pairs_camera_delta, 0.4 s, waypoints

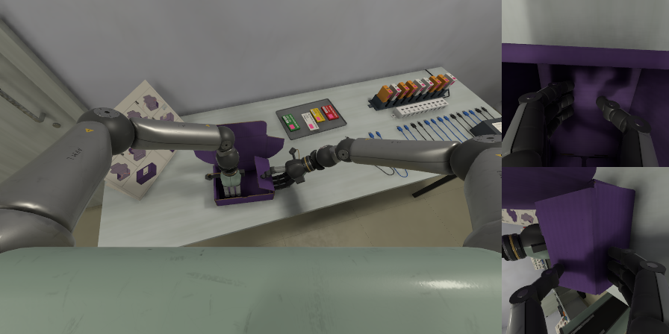R 78 49 785, -81 37 45, 57 35 74, 67, tips 0 -42 145, 23 42 146, 0 42 146, -23 43 146. L -77 85 852, 0 50 86, -9 -86 50, 33, tips 0 26 145, 23 -25 147, 0 -25 147, -23 -25 147. Base. Head 0 60. Camera 802, 0 -50 -87

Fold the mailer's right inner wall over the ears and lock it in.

R: position x=-14 y=+9 z=+11 rotation rx=+3.3 ry=+17.2 rz=-10.0 grip=-9 thumb thumb_x=+0 thumb_y=+4 thumb_z=-1 index index_x=+0 index_y=-3 index_z=+0 middle middle_x=+0 middle_y=-3 middle_z=+1 ring ring_x=+0 ring_y=-2 ring_z=+0 | L: position x=+0 y=+5 z=+6 rotation rx=-0.8 ry=+0.2 rz=+0.1 grip=+8 thumb thumb_x=+0 thumb_y=+9 thumb_z=+2 index index_x=+0 index_y=+0 index_z=+0 middle middle_x=+0 middle_y=+0 middle_z=+0 ring ring_x=+0 ring_y=-2 ring_z=+1 | base forward=+0 left=+1 turn_left=+0.0 | head pan=+0.2 tilt=-0.1
